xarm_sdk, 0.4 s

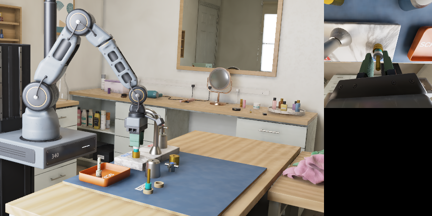R 386 178 102, 1 0 -100, 20 -98 0, 26. Base. Camera 1169 -1075 470, -47 87 -15, 87 48 5
arm.set_servo_cartesian([385.6, 177.8, 101.9, 179.9, -0.4, 11.5])
arm.set_gripper_position(233)
base.move(0.0, 0.0, 0.0)

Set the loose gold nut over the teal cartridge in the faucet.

arm.set_servo_cartesian([389.2, 179.8, 161.5, 179.9, -0.5, 12.0])
arm.set_gripper_position(486)
